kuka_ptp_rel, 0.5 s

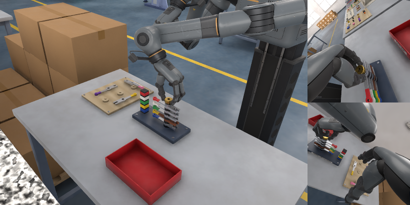R joints 16 26 -15 144 17 -115 36, 457 -192 253, 0 0 -100, 100 0 0, 96, tips 17 -13 122, 29 106 123, 6 107 125, -18 107 121. L joints 89 3 -90 45 90 -111 168, 603 -2 134, 2 1 -100, 35 -94 0, 21, tips 18 -29 123, 26 -69 125, 6 -66 124, -14 -43 56. Torso joints 692. Base. Camera 1122 574 619, -52 -66 -55, -79 61 2

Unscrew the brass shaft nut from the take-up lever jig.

R: PTP_REL {A1 0.01, A2 0.00, A3 0.02, A4 -0.07, A5 0.02, A6 0.04, A7 -0.02}
L: PTP_REL {A1 0.11, A2 -0.08, A3 -0.19, A4 -0.57, A5 -0.14, A6 0.24, A7 -1.11}
L: GRIP(22.5)
L: SET_thumb({thumb_x -2.6, thumb_y 16.0, thumb_z 4.5})
L: SET_index({index_x 0.2, index_y -8.0, index_z 1.4})
L: SET_middle({middle_x 0.0, middle_y -6.4, middle_z 2.2})
